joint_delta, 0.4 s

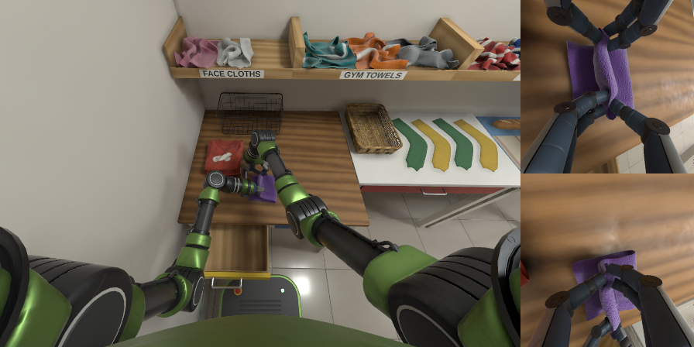R joints -21 33 59 21 -82 116, 624 -3 839, -3 -27 -96, -10 -96 28, 2, tips 0 -9 144, 12 9 148, -12 11 147. L joints -7 2 92 65 -80 73, 526 10 840, 32 -44 -84, -26 -89 37, 0, tips 0 11 144, 12 -7 148, -12 -7 147. Torso joints 647. Base. Head 0 57. Camera 104 1 1639, 54 0 -84, 0 -100 0

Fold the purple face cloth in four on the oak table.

R476517424456558498498t500528483i500472484m500475486 L535506417572488393499t500488495i500513494m500513494 B500500500 E500500
